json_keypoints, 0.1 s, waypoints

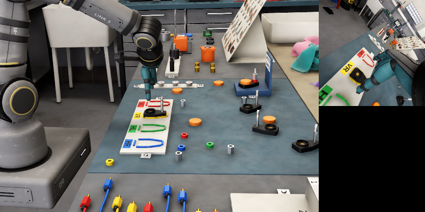R 342 249 81, 0 0 -100, -7 100 0, 61, tips 12 -11 103, 13 88 104, 5 37 62. Base. Camera 557 -836 469, -16 92 -37, 99 16 -4
{"arm": {"points": [341.9, 249.6, 200.5, 345.1, 209.1, 80.6, 339.1, 289.8, 80.4], "thumb": [12.5, -10.8, 103.0], "index": [12.9, 88.5, 104.0], "middle": [5.1, 36.9, 62.4]}, "base": [0.0, 0.0, 0.000]}

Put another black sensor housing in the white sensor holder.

{"arm": {"points": [352.4, 246.3, 205.5, 355.3, 210.1, 85.6, 350.2, 282.1, 85.4], "thumb": [12.5, 0.2, 104.0], "index": [12.9, 83.5, 105.0], "middle": [4.9, 36.2, 62.8]}}
